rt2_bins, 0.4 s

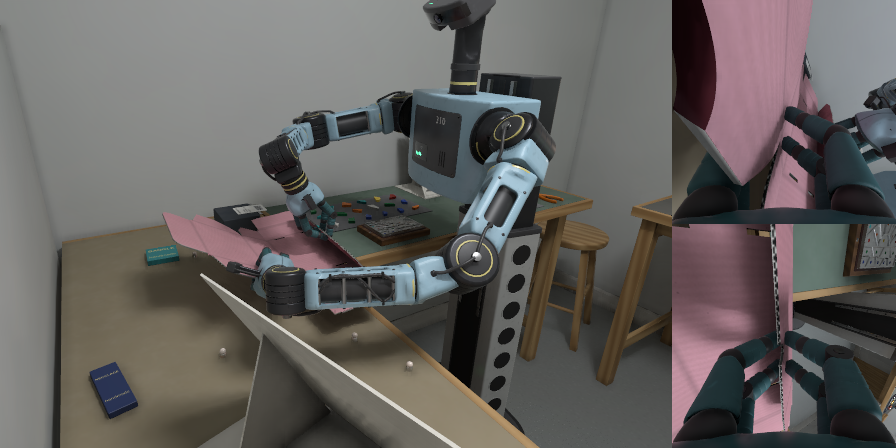R 391 -19 119, -46 -6 -88, -88 -10 47, 0, tips 19 -6 130, 19 6 129, -19 7 130, -19 -5 131. L 548 88 96, -4 -95 -31, -41 -26 87, 0, tips 19 6 130, 19 -6 131, -19 -9 130, -19 3 129. Base. Camera 690 895 521, -32 -87 -37, -94 34 1

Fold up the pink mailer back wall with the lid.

0 154 131 109 126 140 129 255 128 128 128 128 128 129 128 128 128 128 128 127 137 129 133 129 78 124 255 128 128 128 128 128 128 128 128 128 128 128 128 128 128 128
